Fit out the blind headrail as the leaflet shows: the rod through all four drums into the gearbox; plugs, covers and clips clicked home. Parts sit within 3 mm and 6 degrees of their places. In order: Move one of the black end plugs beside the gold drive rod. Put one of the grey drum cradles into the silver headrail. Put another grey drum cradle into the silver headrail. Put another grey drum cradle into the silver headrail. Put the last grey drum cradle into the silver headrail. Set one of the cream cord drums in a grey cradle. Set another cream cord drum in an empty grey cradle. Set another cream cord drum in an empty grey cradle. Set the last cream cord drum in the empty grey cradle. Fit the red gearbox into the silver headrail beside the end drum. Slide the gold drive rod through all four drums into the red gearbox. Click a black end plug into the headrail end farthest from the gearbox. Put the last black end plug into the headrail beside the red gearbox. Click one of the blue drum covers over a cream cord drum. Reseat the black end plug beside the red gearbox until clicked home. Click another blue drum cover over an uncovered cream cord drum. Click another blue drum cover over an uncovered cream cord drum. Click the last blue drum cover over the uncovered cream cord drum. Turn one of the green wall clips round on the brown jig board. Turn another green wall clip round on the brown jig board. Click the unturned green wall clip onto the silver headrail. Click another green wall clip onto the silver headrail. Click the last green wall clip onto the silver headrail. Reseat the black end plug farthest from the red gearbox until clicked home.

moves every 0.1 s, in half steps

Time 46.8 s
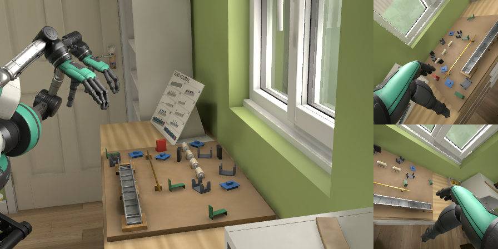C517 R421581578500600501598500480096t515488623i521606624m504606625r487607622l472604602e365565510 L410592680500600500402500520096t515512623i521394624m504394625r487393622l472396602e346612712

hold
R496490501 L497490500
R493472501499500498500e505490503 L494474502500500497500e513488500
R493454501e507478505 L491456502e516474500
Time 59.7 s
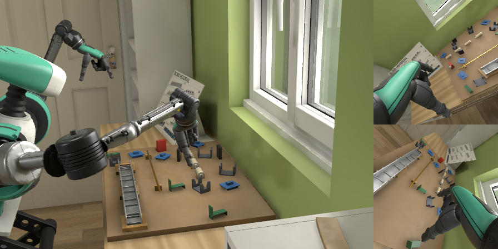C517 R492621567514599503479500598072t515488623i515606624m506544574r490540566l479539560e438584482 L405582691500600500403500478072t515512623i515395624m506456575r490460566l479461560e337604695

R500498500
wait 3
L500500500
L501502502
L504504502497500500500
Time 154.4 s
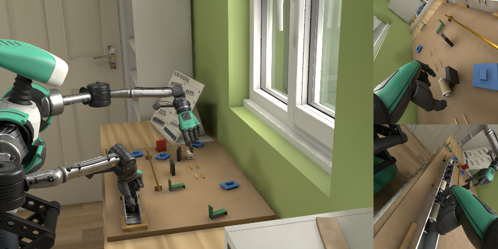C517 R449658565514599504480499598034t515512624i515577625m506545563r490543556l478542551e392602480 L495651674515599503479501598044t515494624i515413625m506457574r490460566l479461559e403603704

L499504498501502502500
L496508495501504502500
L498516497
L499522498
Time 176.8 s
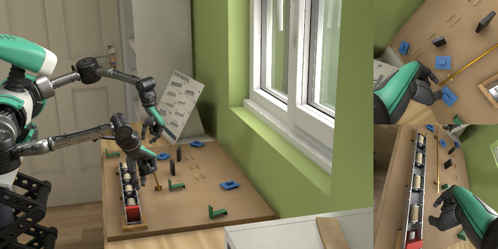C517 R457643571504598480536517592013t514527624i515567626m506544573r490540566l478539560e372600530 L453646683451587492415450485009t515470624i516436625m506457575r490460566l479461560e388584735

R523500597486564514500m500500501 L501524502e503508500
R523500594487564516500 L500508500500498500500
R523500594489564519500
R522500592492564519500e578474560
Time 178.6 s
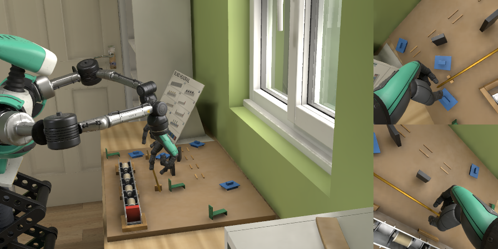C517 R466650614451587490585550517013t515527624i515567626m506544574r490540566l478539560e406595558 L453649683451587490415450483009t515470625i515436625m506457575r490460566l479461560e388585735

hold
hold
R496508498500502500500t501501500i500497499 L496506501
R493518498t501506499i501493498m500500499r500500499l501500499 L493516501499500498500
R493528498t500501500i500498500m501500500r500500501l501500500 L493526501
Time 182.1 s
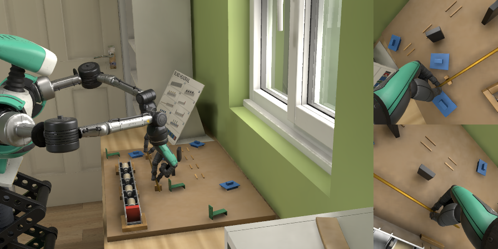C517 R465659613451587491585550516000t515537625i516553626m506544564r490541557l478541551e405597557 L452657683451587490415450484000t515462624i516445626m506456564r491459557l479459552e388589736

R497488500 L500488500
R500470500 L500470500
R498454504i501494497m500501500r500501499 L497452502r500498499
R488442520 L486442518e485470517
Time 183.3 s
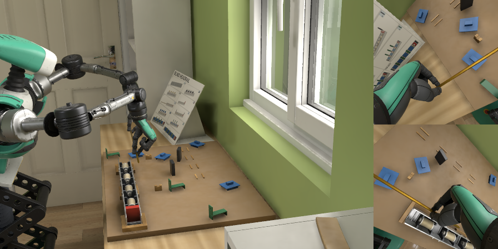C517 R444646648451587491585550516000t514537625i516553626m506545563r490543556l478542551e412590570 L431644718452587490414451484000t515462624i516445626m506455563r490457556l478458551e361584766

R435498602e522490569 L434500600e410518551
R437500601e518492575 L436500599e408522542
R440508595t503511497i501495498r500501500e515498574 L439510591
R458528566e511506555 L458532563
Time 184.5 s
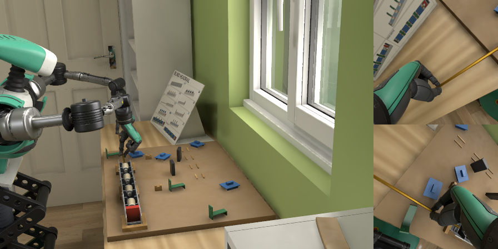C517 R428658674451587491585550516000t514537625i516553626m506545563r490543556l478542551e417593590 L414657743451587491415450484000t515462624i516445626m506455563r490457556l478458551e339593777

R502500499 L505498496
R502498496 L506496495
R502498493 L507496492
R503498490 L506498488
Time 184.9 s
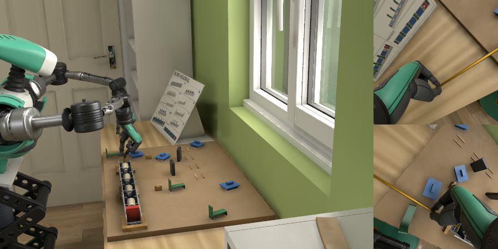C517 R428658673451587491585550516000t514537625i516553626m506545563r490543556l478542551e417593589 L415656742451587491415450484000t515462624i516445626m506455563r490457556l478458551e340593777

R503498488t504511496i501495497 L504500486
R503498488 L502500486
R501498489t504512496 L502500486
R501498489t503509498i501491497 L502500486
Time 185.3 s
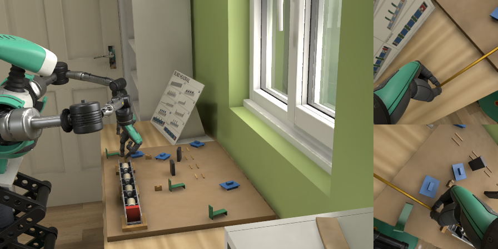C517 R429658671451587491585550516000t515540624i516556626m506545563r490543556l478542551e417594587 L416656740451587491415450484000t515462624i516445626m506455563r490457556l478458551e341592777

R503498488 L502500486
R503498488 L502498486
R503500488 L502498486
R502500486 L503498488
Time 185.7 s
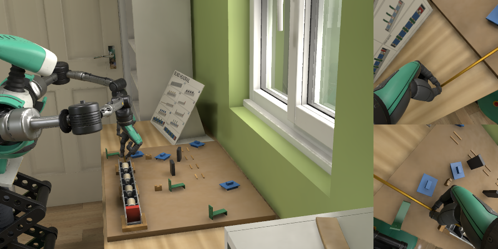C517 R429658669451587491585550516000t517539625i516556626m506545563r490543556l478542551e416594585 L416656737451587490415450484000t516459623i517448625m506455563r490457556l478458551e343592776

R503500485 L503500488t499493498
R503498488 L503500488
R500498500t499509497 L500500500
Li501508497
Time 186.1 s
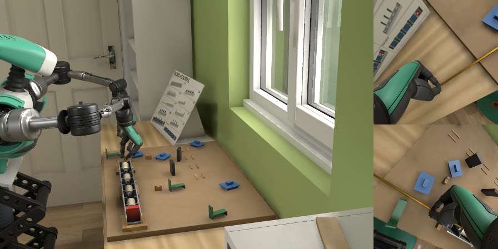C517 R430658667451587491585550516000t518539625i516556626m506545563r490543556l478542551e416594583 L417656735451587491415450484000t515459624i517448625m506455563r490457556l478458551e344592776

hold
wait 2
Li501507497
Rt498508497
R500498503 L501494494t500496498i501504498m500500501r500500501l500500501
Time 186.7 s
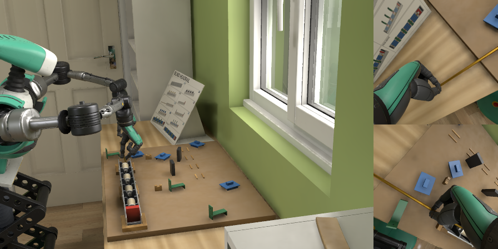C517 R430658667451587491585550516000t517539625i516556626m506545563r490543556l478542551e416594583 L417656736451587491415450484000t515459624i517448625m506455563r490457556l478458551e344592776

R498496507 L503484485t500504500i500496500m500500504r500500503l500500503
R496490508 L506484469t500511500i499489500m500500506r500502508l501502506
R498482504 L509492457500498500500t499513501i498487501m500501506r500502505l501502507
R500478503 L508498455t499509501r500501503
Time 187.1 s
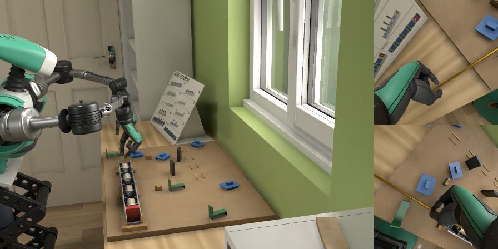C517 R429656668451587491585550516000t517539624i516556626m506545563r490543556l478542551e416593585 L418654729451587490415450483008t515470624i515437626m507456569r490459563l479460558e347590775

R500476503 L507498464m500500502r500500502l500501503
R498476501 L505498478t500501500m500500502
R498476501 L503500490m500500502r500500502
R498476501 L499500498m500500502r500500502
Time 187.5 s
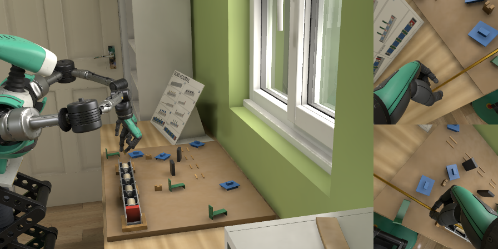C517 R429651669451587491585550516000t517539624i516556626m506545563r490543556l478542551e416591585 L419654725451587490415450483011t515471624i515434626m507456572r490459565l479461560e351590773

R500474503t498508497i502490496 Lm500500502
R498480501 Lr500501501
Lm500500502
Lt500499500
hold
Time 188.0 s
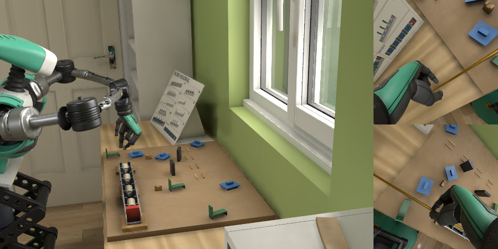C517 R429648669451587491585550516000t517539624i516555626m506545563r490543556l478542551e416590585 L419654725451587490415450483010t515471624i515434626m507456574r490460566l479461560e350590773

hold
Rt497508497 L496504498500498500500
L492510496500496500500
L490520497500496500500
L494530499
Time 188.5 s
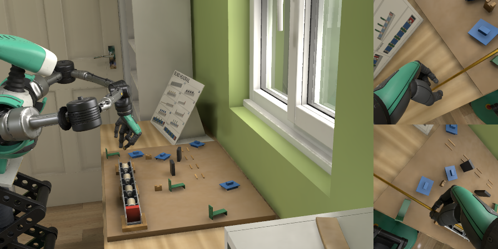C517 R429648669451587491585550516000t516539624i516555626m506545563r490543556l478542551e416590585 L418656725451587489415450481010t515470624i515434626m507456575r490460566l479461560e350591774

L497532500
L499530498e506502498
L499522498
R500498500 L500514500
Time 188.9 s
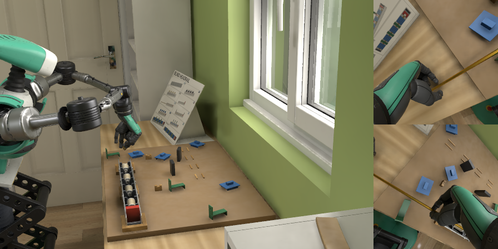C517 R429648669451587491585550516000t516539624i516555626m506545563r490543556l478542551e416590585 L418662724451587489415450481010t515470624i515435626m507456575r490460566l479461560e351592773

hold
L497506500
R500500500 Li500498500
hold
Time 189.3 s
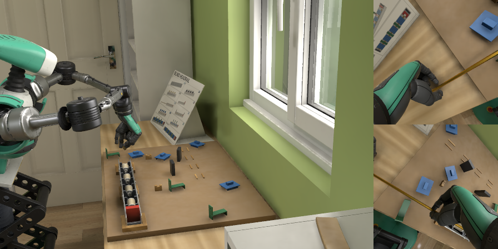C517 R429648669451587491585550516000t516539624i516555626m506545563r490543556l478542551e416590585 L418663724452587489415451481009t515471624i515437625m507456575r490460566l479461560e351592773

hold
L497498500t500496500i500501501
L497492500
L497490500t500496500i500502501
Lt500496500i500505500
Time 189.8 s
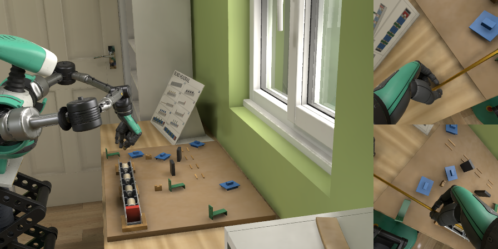C517 R429648669451587491585550516000t516539624i516555626m506545563r490543556l478542551e416590585 L418662724452587489415450481004t515467624i515438626m507456575r490460566l479461560e351592774

Lt500496500i501505500
Lt500496500i501506500
L500500500t500496500i501506500
L500500500500498500500t500496500i501506499
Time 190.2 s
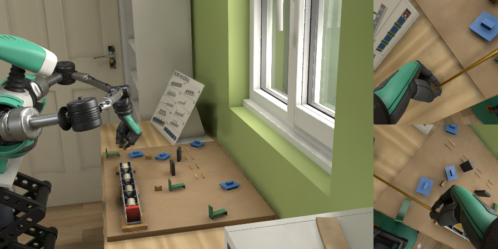C517 R429648669451587491585550516000t516539624i516555626m506545563r490543556l478542551e416590585 L418662724452587489415450481000t515463624i516444627m507456575r490460566l479461560e351592774

Lt500498499i500504498
Lt501494498i501508497m500500498r500499498l500499498
Lt501491497i501509497m500500497r500500497l501500497
Lm500500497r500500497l501500497
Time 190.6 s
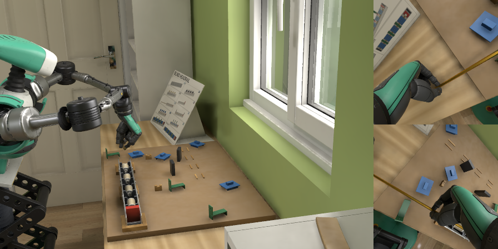C517 R429648669451587491585550516000t516539624i516555626m506545563r490543556l478542551e416590585 L418662724452587489415450480000t515463624i516446626m507456573r490460564l479461558e351592774

Lt501491497i501509497m500500497r500500497l501499497
Lm500500497r500500497l501500497
Rt497509497 Lm500500497r500500497l500500498
Lm500500497r500500497l500500498
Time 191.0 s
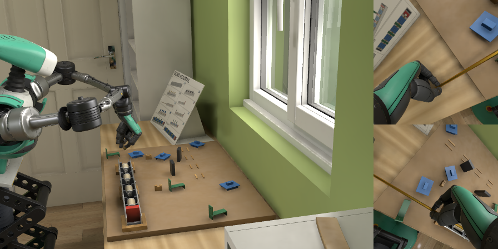C517 R429648669451587491585550516000t516539624i516555626m506545563r490543556l478542551e416590585 L418662724452587489415450480000t515462624i516446626m507456569r491460561l479461555e351592774

hold
Lm500500497r500499497l500499498
hold
R498502501 L498498501m500500497l500499498
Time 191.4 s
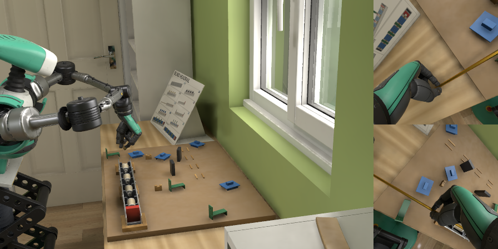C517 R429648669451587491585550516000t515539624i516556626m506545563r490543556l478542551e416590585 L418662724452587489415450480000t515462624i516446626m507456566r491459557l479460552e351592774

R498506501 L498496504m500500497r499499499
R498512504 L499492508
R496520508 L499488511
R495526509 L497486515m500499499r500498499l500499500
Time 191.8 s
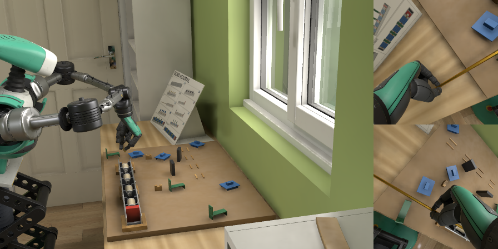C517 R429651670451586491585550516000t514539624i516555626m506545563r490543556l478542551e416592586 L418661726452587489415450480000t515462624i516446626m507456563r490458556l478459551e349592774

R496528511e502506509 L498486517
R496528511e502506509 L498486517
R496526511e502508509 L497486515
R495522507 L497488512
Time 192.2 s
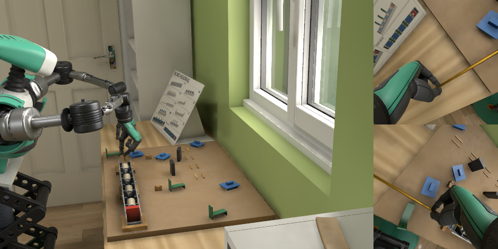C517 R428657672451586491585550516000t514539624i516555626m506545563r490543556l478542551e417593588 L417658730452587488416450480000t515462624i516446626m507455562r490457556l478458551e347591775

R497514505 L499490508
L499494506
R500502500
hold
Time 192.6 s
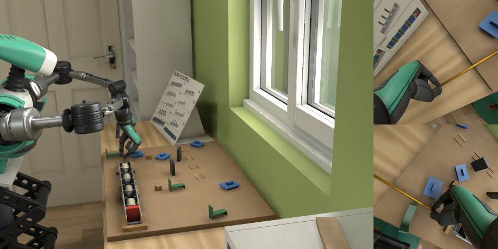C517 R428659673451587491585550516000t514539624i517555626m506545563r490543556l478542551e417594589 L417657731452587488415450480000t516462624i516446626m507455562r490457556l478458551e346591775

hold
Rt500509497
R501494494 L502498496
R500492490 L507498492
R500492490 L505498493
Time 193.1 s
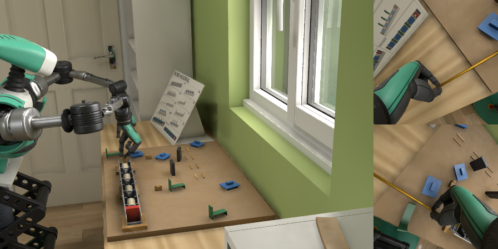C517 R428658672451587491585550516000t514539624i517555626m506545563r490543556l478542551e417594588 L418657730452587489416450480000t516462624i516446626m507455562r490457556l478458551e347591775

L500498497
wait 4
L500498500
R500500497t501509497i501491497 L500498497
R502500493 L501498494
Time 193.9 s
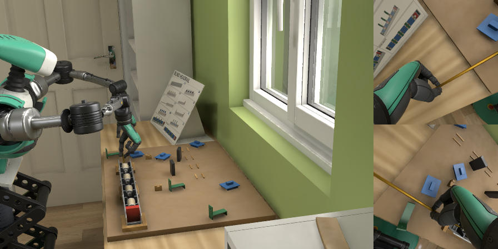C517 R428658671451587491585550516000t514539624i516555626m506545563r490543556l478542551e417594587 L418656729452587488415450480000t516462624i516446626m507455562r490457556l478458551e347591775

R503500490 L501498492
R503498488 L501498489
R503498488 L501498489
R503498488 L501498489
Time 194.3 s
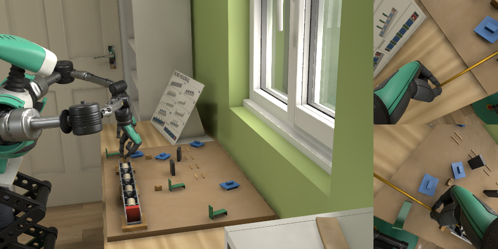C517 R429658669451587491585550516000t515539624i516555626m506545563r490543556l478542551e416594585 L418656727452587489416450480000t516462624i516446626m507455562r490457556l478458551e349591774

R500500487 L501500489
R500500487 L501500489t499492497
R503498488 L503498488
R503498488 L503498488
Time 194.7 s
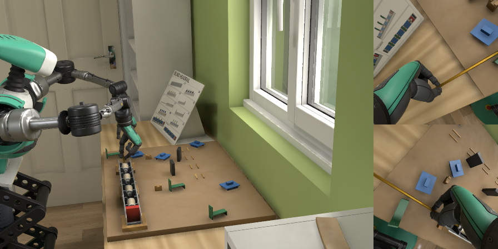C517 R429658667451587491585550516000t515539624i516555626m506545563r490543556l478542551e416594583 L419656725452587489416450480000t516462624i516446626m507455562r490457556l478458551e350590773

R501500489 L501498489
R501500489 L501498489
R502498486 L501498489
R502498486 L501498489
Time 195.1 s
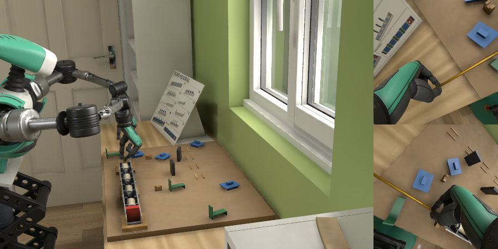C517 R429658664451587491585550516000t515539624i516555626m506545563r490543556l478542551e416594581 L419656722452587489415450480000t515462624i516446626m507455562r490457556l478458551e352590773

R501500492 L501498492
hold
L500500500
R499498498
hold
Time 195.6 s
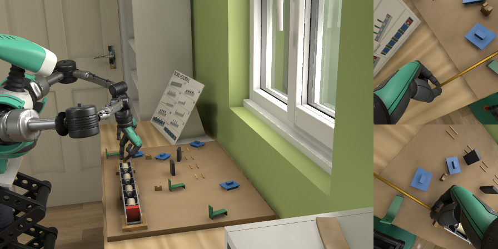C517 R429658663451587491585550516000t515539624i516555626m506545563r490543556l478542551e415594580 L419656721452587488415450480000t515462624i516446626m507455562r490457556l478458551e353590772

Rt500504499i501495499
R500500500t499500500i500499500
Rt500499500i500501500
Rt500498500i500502500
Rt500498500
Rt500497500i499503500
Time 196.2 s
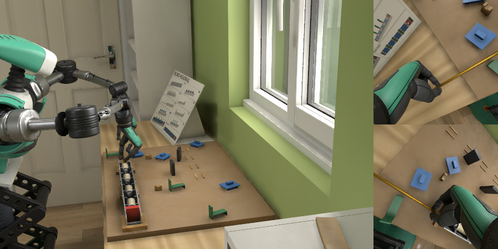C517 R430658663451587491585550516000t514536624i516558626m506545563r490543556l478542551e415595580 L419656721452587489416450480000t515462624i516446626m507455562r490457556l478458551e353590772

Rt500492500i499508500m500498503r500498503l500499503
Rm500499504r500499503
Rm500499507r500498506l501498506
Ri500502499l500499503
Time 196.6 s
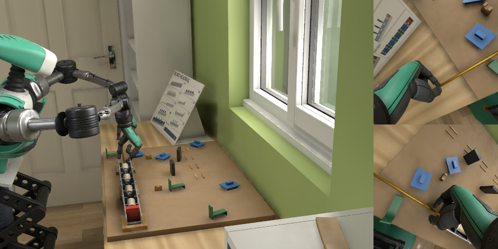C517 R430658663451587491585550516010t514529624i515565626m506544569r490541561l478540555e415595580 L419656721452587489415450480000t515462624i516446626m507455562r490457556l478458551e353590772

Rm500500503l500500503
Rm500500502r500500502l500500502
Rm500500502r500500502
Rm500500502r500500502
Rm500500502r500500502l501500501
Rm500500502
Rm500500502
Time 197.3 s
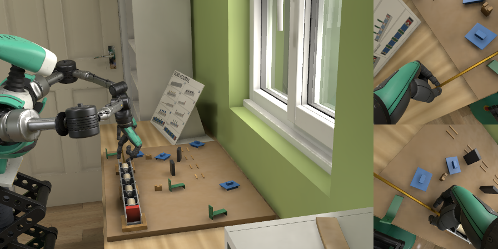C517 R430658663451587491585550516011t514529624i516566625m507543574r490541565l479540559e415595580 L419656721452587489415450480000t515462624i516446626m507455562r490457556l478458551e353590772

Rl500499501
R503494500
R508484501
R514472502
R517466502e499482506
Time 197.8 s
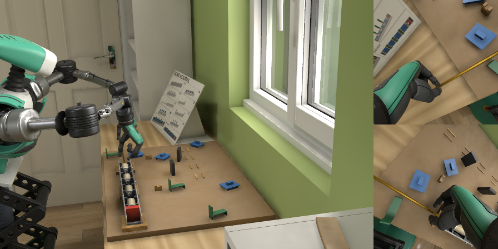C517 R431655663451587491585550516011t514529624i516566625m507543574r490541565l478539560e415594580 L419656721452587489415450480000t515462624i516446626m507455562r490457556l478458551e353590772

R515464503e498478504 L500498497
R508464501 L502498493
R502460499499496498500 L503498485e514492492
R502452496500492497500 L503500475e517486489
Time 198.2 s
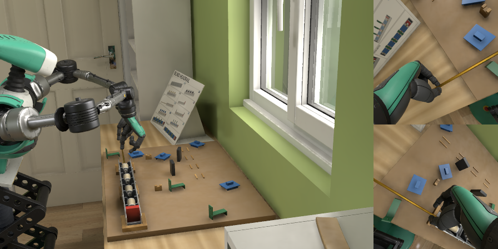C517 R433647664451587490585550517011t514529624i516566625m507543574r490541565l478539560e415590581 L420656720452587489416450480000t515462624i516446626m507455562r490457556l478458551e354589772

R511446489501480492500 L506498465e526492485
R525444473500466484500 L508498458e528492483
R537454456501454482500 L509500457
R546468446503444478500 L508498455
